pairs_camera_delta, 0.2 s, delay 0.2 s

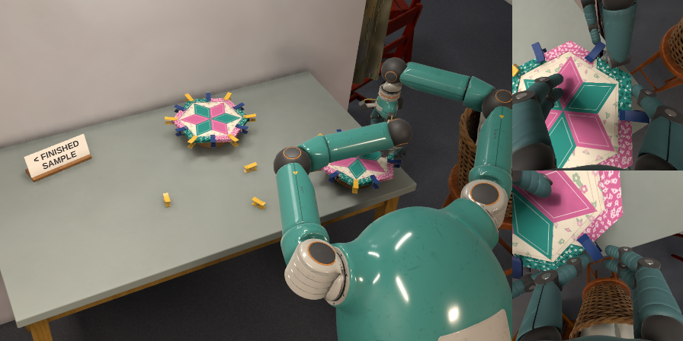R 371 -104 2103, -5 74 67, -18 -67 72, 21, tips 0 -20 146, 12 19 147, -12 18 146. L 353 -60 2041, -6 16 99, 98 22 2, 100, tips 0 59 145, 12 -57 147, -12 -60 146. Base. Camera 2182, 5 -74 -67

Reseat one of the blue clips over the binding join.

R: position x=-5 y=+2 z=-2 rotation rx=-0.1 ry=+0.0 rz=+0.0 grip=+1 thumb thumb_x=+0 thumb_y=+0 thumb_z=+0 index index_x=+0 index_y=+0 index_z=+0 middle middle_x=+0 middle_y=-1 middle_z=+0 | L: position x=-1 y=+8 z=+7 rotation rx=-1.0 ry=+1.3 rz=-2.0 grip=-15 thumb thumb_x=+0 thumb_y=-1 thumb_z=+1 index index_x=+0 index_y=+0 index_z=+0 middle middle_x=+0 middle_y=+17 middle_z=+2 | base forward=+0 left=+0 turn_left=+0.0
